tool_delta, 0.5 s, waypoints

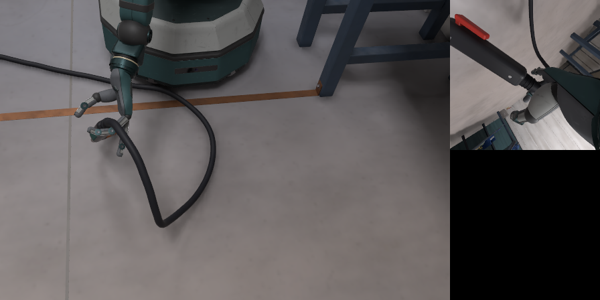R -227 773 592, -74 19 -65, 65 46 -61, 69, tips 15 13 124, 25 136 105, 4 58 125. Base. Camera 1102, 8 81 57, 100 -10 0

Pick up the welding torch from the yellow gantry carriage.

R507502499500501501501t500500500i500500500m500501500 B500500500
